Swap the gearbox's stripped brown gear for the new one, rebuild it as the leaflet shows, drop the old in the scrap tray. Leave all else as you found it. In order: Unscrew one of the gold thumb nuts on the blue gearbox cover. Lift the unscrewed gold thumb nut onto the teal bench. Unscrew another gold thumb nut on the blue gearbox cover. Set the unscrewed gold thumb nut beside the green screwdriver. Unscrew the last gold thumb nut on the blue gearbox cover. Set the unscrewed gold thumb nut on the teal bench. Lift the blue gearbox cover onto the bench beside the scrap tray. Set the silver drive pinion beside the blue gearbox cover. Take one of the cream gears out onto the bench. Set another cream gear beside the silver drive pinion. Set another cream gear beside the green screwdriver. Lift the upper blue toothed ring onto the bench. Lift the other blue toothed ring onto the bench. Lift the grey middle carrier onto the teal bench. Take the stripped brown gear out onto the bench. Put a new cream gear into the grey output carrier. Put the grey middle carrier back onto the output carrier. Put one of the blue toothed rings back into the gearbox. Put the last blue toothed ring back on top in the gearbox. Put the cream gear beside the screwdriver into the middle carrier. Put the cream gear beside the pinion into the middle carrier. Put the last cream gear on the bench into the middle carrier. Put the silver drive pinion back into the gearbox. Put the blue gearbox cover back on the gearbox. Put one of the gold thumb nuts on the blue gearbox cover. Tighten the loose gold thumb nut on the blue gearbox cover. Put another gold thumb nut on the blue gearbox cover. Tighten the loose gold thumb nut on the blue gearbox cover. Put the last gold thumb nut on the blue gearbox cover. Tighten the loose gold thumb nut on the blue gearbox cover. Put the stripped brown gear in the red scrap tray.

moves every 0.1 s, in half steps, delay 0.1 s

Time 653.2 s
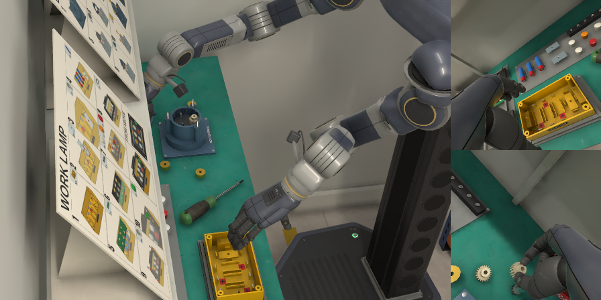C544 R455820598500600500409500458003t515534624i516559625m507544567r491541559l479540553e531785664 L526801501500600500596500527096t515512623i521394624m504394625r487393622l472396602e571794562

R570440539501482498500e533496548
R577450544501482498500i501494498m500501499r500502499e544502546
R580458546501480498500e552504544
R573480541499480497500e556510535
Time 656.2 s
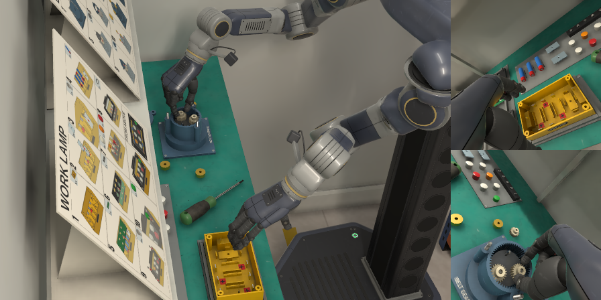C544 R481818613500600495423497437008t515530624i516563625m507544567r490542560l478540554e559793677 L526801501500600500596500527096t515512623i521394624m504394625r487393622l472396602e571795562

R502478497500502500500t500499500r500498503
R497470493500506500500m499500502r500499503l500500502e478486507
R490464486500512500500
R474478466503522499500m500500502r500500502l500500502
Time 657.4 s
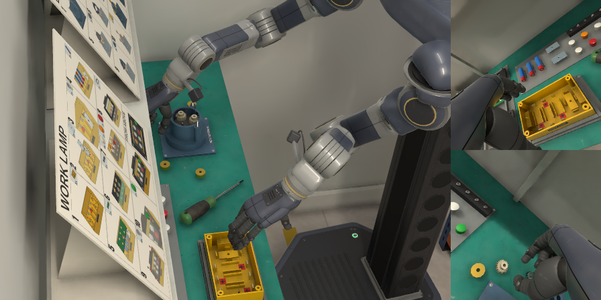C544 R464820592500600500403500474011t515529624i515565626m506543574r490540566l479539559e535789663 L526801501500600500596500527096t515512623i521394624m504394625r487393622l472396602e571795562

R488526485502510501500
R497514493
R501504498
hold
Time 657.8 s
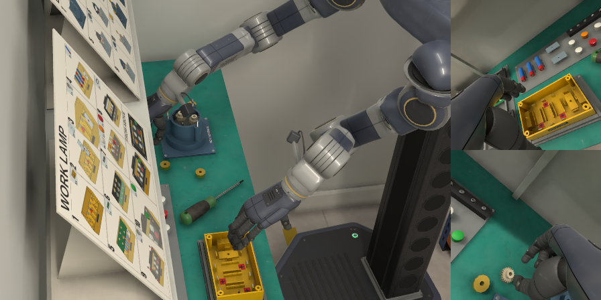C544 R461825590500600500402500481011t515529624i515565626m506543574r490540566l479539559e532789658 L526801500500600500596500527096t515512623i521394624m504394625r487393622l472396602e571794562

hold
R502512501t500498500i500501499
R503526499
R503532499i500501500
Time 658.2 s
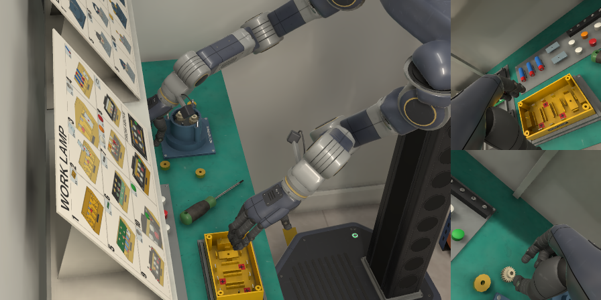C544 R461826590500600500402500480011t515529624i515565626m506543574r490540566l479539559e533790658 L526801501500600500596500527096t515512623i521394624m504394625r487393622l472396602e571794562

R504532501
R502530501
R502526501
R503514499
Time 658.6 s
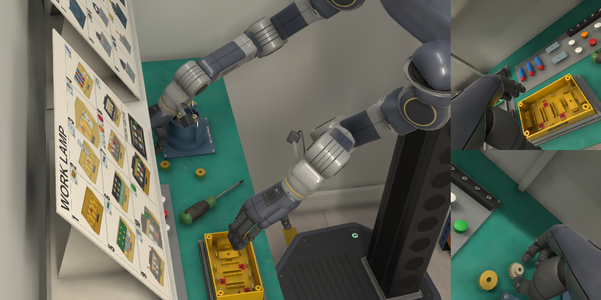C544 R461834590500600500402500481013t515527624i515567626m506543574r490540566l479539559e535792657 L526801501500600500596500527096t515512623i521394624m504394625r487393622l472396602e571794562

R503504499
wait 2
Rt500505500i500494500
hold
Ri500494500
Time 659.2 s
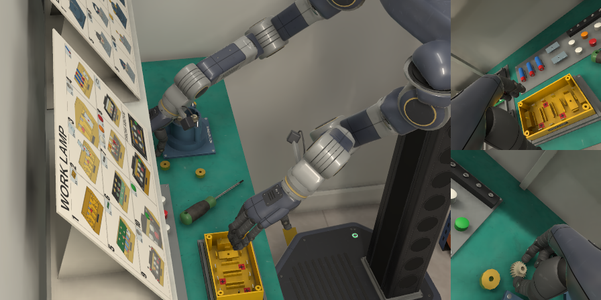C544 R461836590500600500402500480013t515527624i515566626m506543574r490540566l479539559e536793657 L526801501500600500596500527096t515512623i521394624m504394625r487393622l472396602e571794562

Rt500501500
Rt501505499i501493498m500500499r500500498l500500499
Rt501507498i501492497m500500497r500500497l500500497
R503496499t501509498i501491497
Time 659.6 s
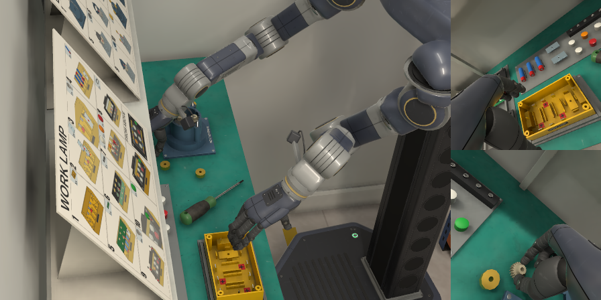C544 R461835590500600500402500480006t515531624i515561626m506543574r490540565l479539559e536793657 L526801501500600500596500527096t515512623i521394624m504394625r487393622l472396602e571794562

R503490499t501507498i501493498m500500497r500500497
R504480501500502500500m500500497r500500497l501501498
R508472503500506500500t500505499m500500497l501501498e494492506
R513464509500512500500m500500497r500500497l501501498e496494507
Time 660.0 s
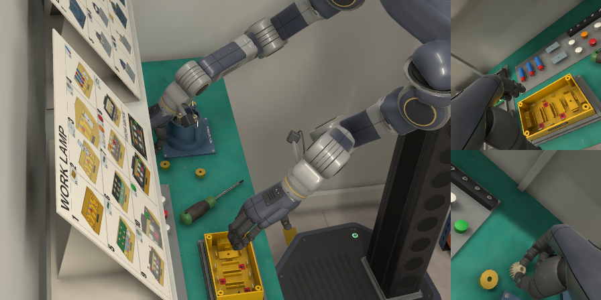C544 R462834590500600500402500481002t515533624i516558625m507544570r490540562l479539556e536792657 L526801500500600500596500527096t515512623i521394624m504394625r487393622l472396602e571794562

R522458514500516500500m500500497l500500498e501498506
R527456518500518500500e504502505
R530456520500518500500t501506498m500500497r499501498l500501498e504502505
R532454521500520500500e501500503
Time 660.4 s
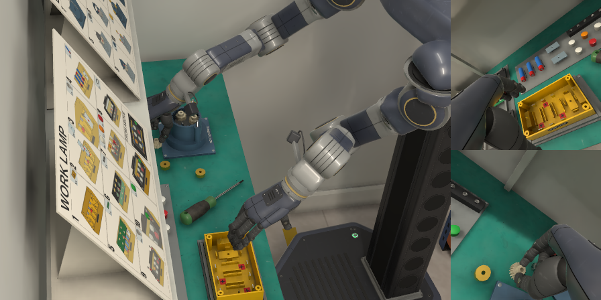C544 R466824593500600500400500494003t515533624i516557625m507544567r491540559l479540553e536792658 L526801501500600500596500527096t515512623i521394624m504394625r487393622l472396602e571794562

R533450522500522500500
R538444525501526498500
R547438531501532498500m500501499r500502499
R551452532501534498500
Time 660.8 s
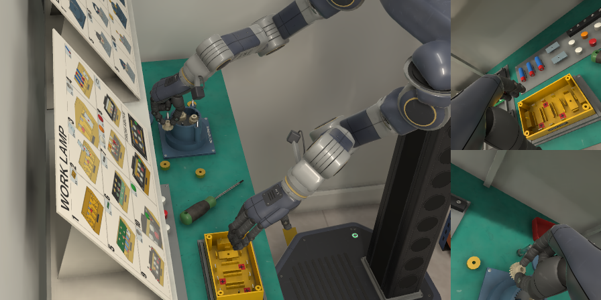C544 R473814598500600500400500509003t515533624i516557625m507544565r490541558l479541552e537792659 L526801501500600500596500527096t515512623i521394624m504394625r487393622l472396602e571795562

R546484528503534499500
R531512518503528499500
R516528508500516500500e516510498
R505526503500506500500
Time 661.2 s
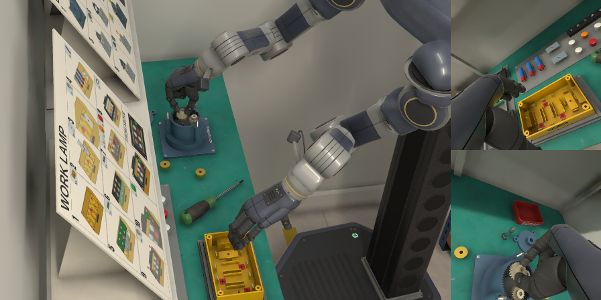C544 R482811604500600500406500534003t515533624i516557625m507545564r490542557l479541552e539795657 L526801501500600500596500527096t515512623i521394624m504394625r487393622l472396602e571795562

R502512501
hold
hold
R502506501
R502514501
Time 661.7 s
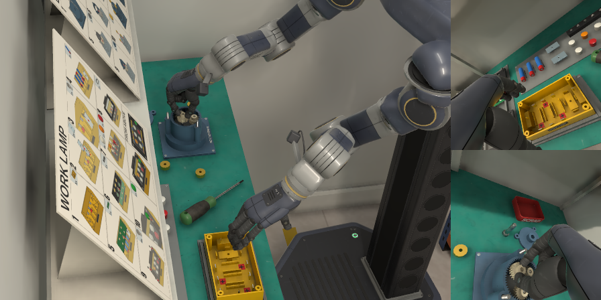C544 R482813604500600500406500535003t515533624i516557625m507545564r490542557l479541552e541795658 L526801501500600500596500527096t515512623i521394624m504394625r487393622l472396602e571794562

R502518501
R502520501
R502522501500502500500
R501524498
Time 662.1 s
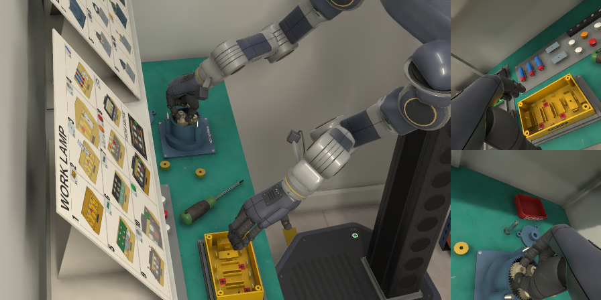C544 R482817605500600500406500535003t515533624i516557625m507545564r490542557l479541552e543797658 L526801501500600500596500527096t515512623i521394624m504394625r487393622l472396602e571794562

R502516497
hold
hold
Rt501504499i501496499
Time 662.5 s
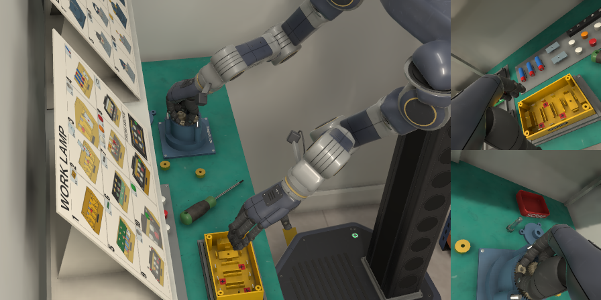C544 R482821604500600500407500536003t515533624i516557625m507545564r490542557l479541552e545798657 L526801500500600500596500527096t515512623i521394624m504394625r487393622l472396602e571794562

R502498501500502500500t500501500i500499500
R503498502t500499500i500501500
R505494503500498500500t500498500i500502500
R503482502t500497500i500503500
R502472501
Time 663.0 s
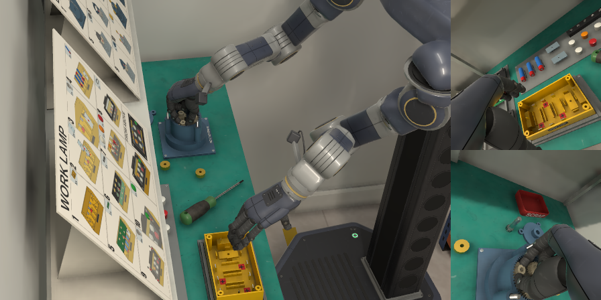C544 R482820605500600500407500536005t515532624i516559625m507545564r490542557l479541552e545798658 L526801500500600500596500527096t515512623i521394624m504394625r487393622l472396602e571794562

R503472499t500499500i499504500m500500502r500500502l500499502
R501476498t500499500m500498504
R497472501500498500500i499503500m500499503r500498506l500498505
R490468501500496500500m500498505r500498505e472480506
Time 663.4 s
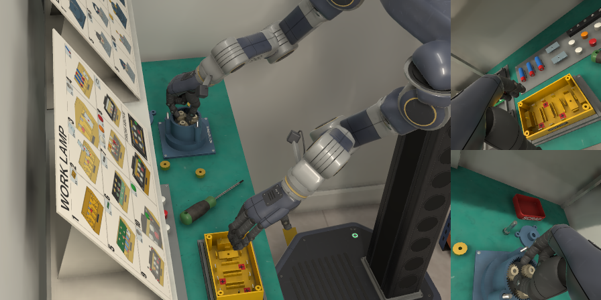C544 R482815605500600500406500535009t515530624i516563625m507544566r490542559l478540554e542797657 L526801501500600500596500527096t515512623i521394624m504394625r487393622l472396602e571794562

R468472501500490500500i500502500m500498504r500499504l500499504
R441482502500484500500r500500502
R430500504500484500500m499500502r500500502l501500502
R431516502500484500500r500500502
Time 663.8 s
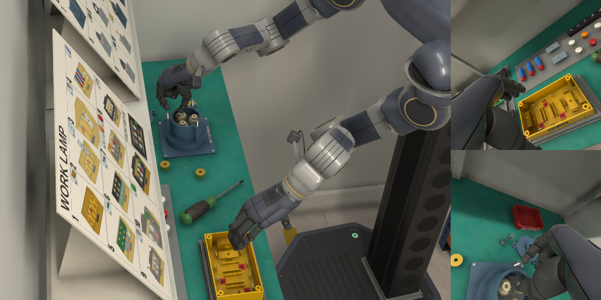C544 R475809605500600500404500528009t515529624i515565625m507542571r490541564l478539558e536792659 L526801501500600500596500527096t515512623i521394624m504394625r487393622l472396602e571795562

R441522502499486502500m500501502
R448524502499488502500e488488504
R451526501501490503500e488488504
R456530502499490502500m500501501
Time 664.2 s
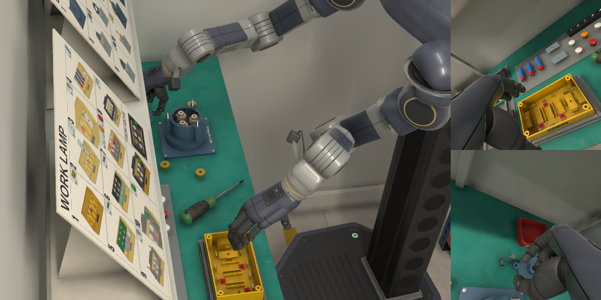C544 R461814606501600500402501518010t515529624i515565625m507542573r490541566l479539559e533789659 L526801501500600500596500527096t515512623i521394624m504394625r487393622l472396602e571795562

R468530501499492502500
R483524501499494502500
R494514498
R500504500
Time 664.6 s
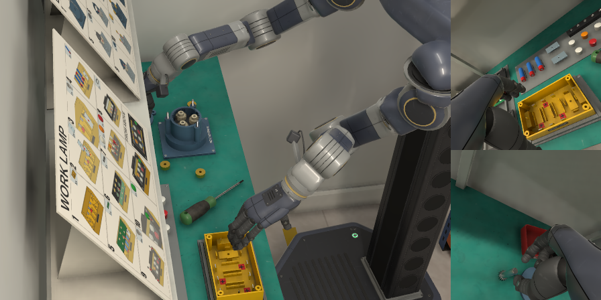C544 R453820606501600500401501512010t515529624i515565625m507543574r490541566l479539559e532788659 L526801501500600500596500527096t515512623i521394624m504394625r487393622l472396602e571795562

hold
hold
R503512499i500499500
R504526501t500503500i500497500
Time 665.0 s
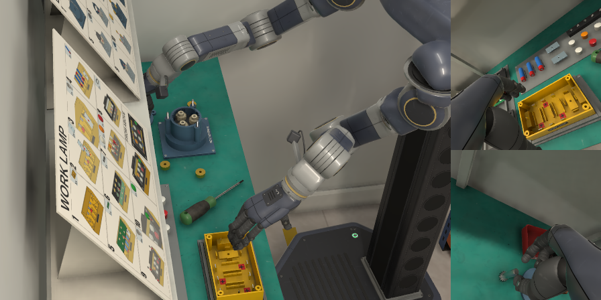C544 R453821606500600500401500512010t515529624i515565625m507543574r490541566l479539559e532788659 L526801501500600500596500527096t515512623i521394624m504394625r487393622l472396602e571795562

R504532501t500500501i500499500
R503526499t500503500i500498500
R502514501t500499500i500501500
R503504499
